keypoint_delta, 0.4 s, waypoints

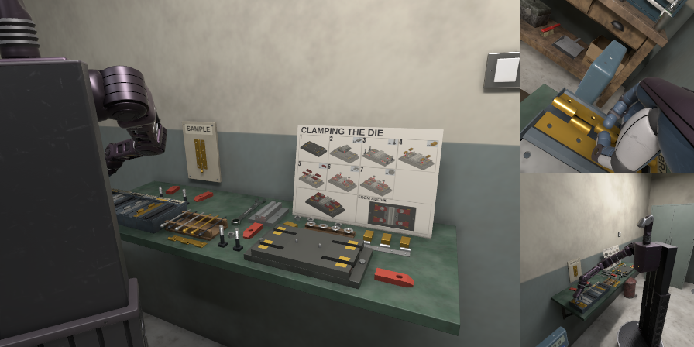R -645 414 1167, -14 98 -12, -87 -7 49, 0, tips 15 29 90, 16 46 91, 6 38 53, -9 36 47, -18 35 43. Base. Camera 469, -1 29 96, 100 5 0

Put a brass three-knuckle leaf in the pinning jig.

R499503500496499502504500497t500504499i501495497m500500500r500500500l501499501 B500500500
